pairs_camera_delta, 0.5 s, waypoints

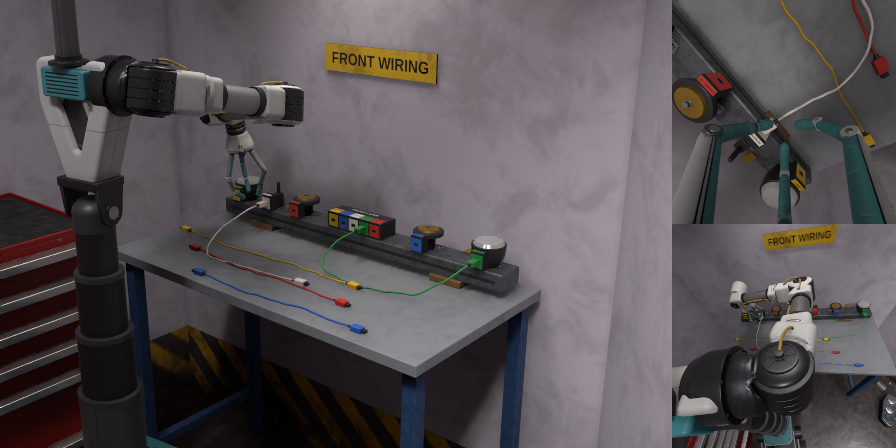R -263 -96 2598, 14 86 48, -94 -3 33, 37, tips 0 -26 199, 21 13 199, -20 13 199. Base. Camera 885, 0 -95 -32

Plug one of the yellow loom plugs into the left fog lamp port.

position x=-101 y=+16 z=+4 rotation rx=+1.5 ry=-36.1 rz=-11.3 grip=+2 index index_x=+1 index_y=+0 index_z=+0 middle middle_x=-2 middle_y=+0 middle_z=+0 | base forward=+0 left=+0 turn_left=+0.0
